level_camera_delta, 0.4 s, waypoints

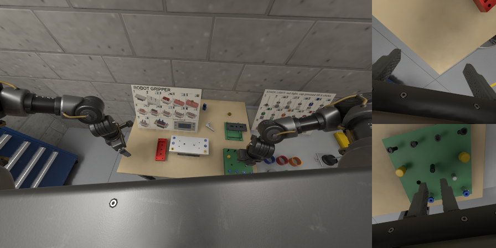R 310 706 182, 0 100 0, 100 0 -9, 22. L -327 641 247, 0 100 0, 48 0 -88, 110. Base. Camera 794, 0 86 51, 100 0 0

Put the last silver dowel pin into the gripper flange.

R540530485500501500500 L498501499 B500500499
